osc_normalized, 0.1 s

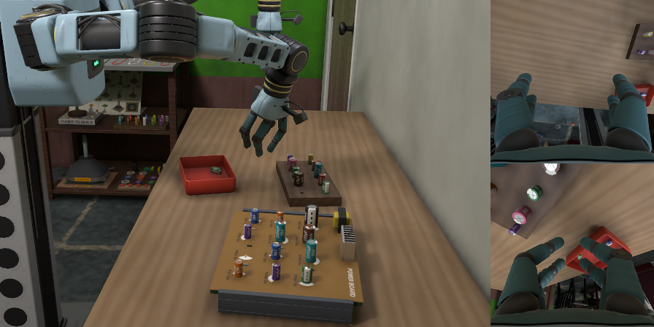R 491 -138 99, -21 22 -95, -72 -70 0, 22, tips 19 -19 131, 19 19 131, -19 19 131, -19 -19 131. L 543 178 232, 0 0 -100, 0 -100 0, 112, tips 19 66 131, 19 -66 131, -19 -66 131, -19 66 131. Base. Camera 359 -1288 480, 8 93 -35, 100 -8 2

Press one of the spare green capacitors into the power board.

[0.134, -0.098, -0.019, -0.048, -0.073, 0.075, 0.61, 0.000, 0.000, 0.000, 0.000, 0.000, 0.000, 0.000, 0.000, 0.000, 0.000, 0.000, 0.000, 0.000, 0.000, 0.000, 0.000, 0.000, 0.000, -1.00, 0.000, 0.000, 0.000, 0.000, 0.000, 0.000, 0.000, 0.000, 0.000, 0.000, 0.000, 0.000, 0.000, 0.000, 0.000]
